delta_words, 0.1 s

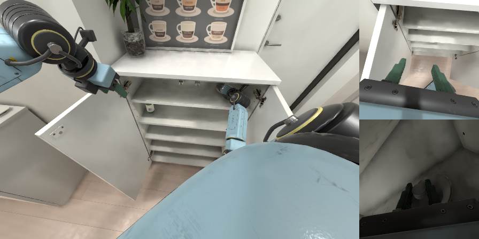R 277 395 661, -5 18 98, 88 47 -4, 29. L -218 229 341, 5 87 50, 96 9 -25, 59. Camera 1368, 0 73 68, 100 0 0

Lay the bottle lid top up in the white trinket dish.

R left 1 down 4 away 3 tipnear 2 tipright 2 close 4
